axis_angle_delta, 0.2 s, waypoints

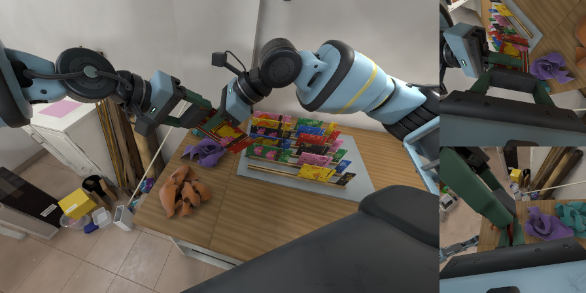R 510 -113 235, 27 61 -74, 91 -41 0, 3. L 518 -86 268, 12 -79 -60, 29 61 -74, 74. Base. Camera 190 -28 506, 64 -23 -73, -34 -94 0

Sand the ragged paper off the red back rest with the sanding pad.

right position: 0.0 0.1 0.1; rotation: 0.86 -0.22 0.47 0.2; gripper: 0.0
left position: 0.9 1.3 -2.1; rotation: 0.26 0.88 0.40 0.2; gripper: 6.4
base: 0.0 0.0 0.0
